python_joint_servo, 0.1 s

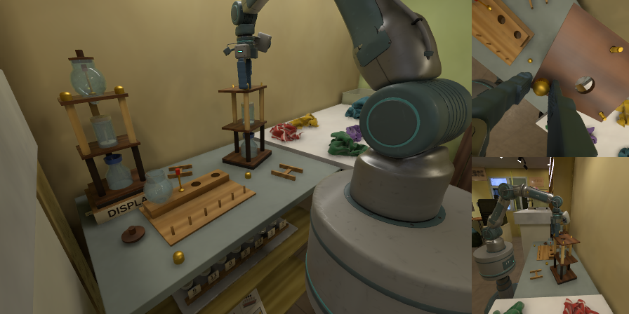R joints -8 29 77 0 74 137, 630 81 356, -1 0 -100, 78 -63 -1, 33. Torso joints 197. Base. Camera -227 411 453, 87 -27 -41, -32 -95 -6
arm.servo_j([-0.134, 0.513, 1.351, 0.004, 1.285, 2.384])
arm.gripper.move(0.033)
torso.move(0.197)
base.move(0.000, 0.000, 0.000)

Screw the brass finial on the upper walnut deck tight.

arm.servo_j([-0.144, 0.523, 1.336, 0.006, 1.288, 1.905])
